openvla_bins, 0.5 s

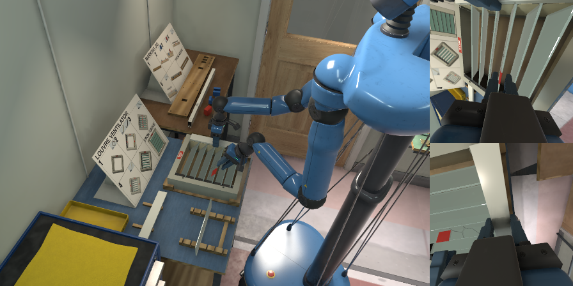R 10 -9 1741, -7 71 70, 24 -67 70, 38. L 31 96 1619, -60 46 65, 76 58 29, 17. Base. Camera 1292, 6 -71 -70

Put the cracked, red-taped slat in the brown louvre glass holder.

128 128 128 128 128 128 0 109 143 148 128 127 127 46 128 128 128
